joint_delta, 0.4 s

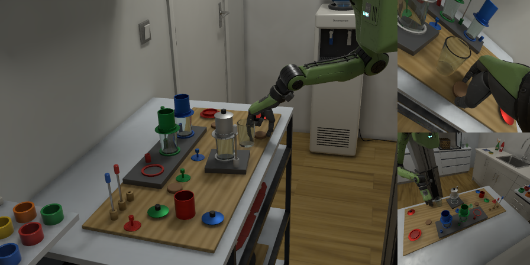R joints -26 25 119 -60 39, 346 -290 28, 0 0 -100, 93 -36 0, 25, tips 15 19 124, 15 74 126, 6 44 74, -10 40 66. Torso joints 845. Base. Camera 673 1111 709, -8 -90 -42, -99 11 -6

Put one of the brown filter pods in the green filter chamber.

R500505513485509484t501507499i501493499m500500495r500500495 B500500500
